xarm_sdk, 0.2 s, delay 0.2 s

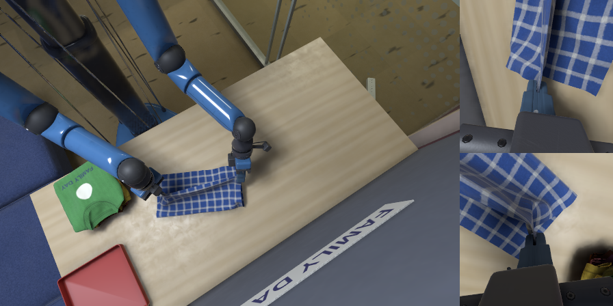R 464 -26 74, 11 -2 -99, 37 -93 6, 2. L 587 255 78, 43 -29 -86, -78 36 -51, 2. Base. Camera 721 128 993, -25 15 -96, 54 84 0
right.set_servo_cartesian([463.9, -25.9, 74.0, 176.7, -5.2, 22.2])
right.set_gripper_position(18)
left.set_servo_cartesian([587.3, 254.7, 77.6, -149.4, -3.9, -117.3])
left.set_gripper_position(16)
base.move(0.0, 0.0, 0.0)

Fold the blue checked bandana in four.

right.set_servo_cartesian([447.3, -19.0, 55.2, 177.1, -5.0, 21.7])
right.set_gripper_position(0)
left.set_servo_cartesian([569.5, 263.4, 56.6, -146.5, -3.9, -117.5])
left.set_gripper_position(0)
base.move(-0.1, -0.1, 0.0)
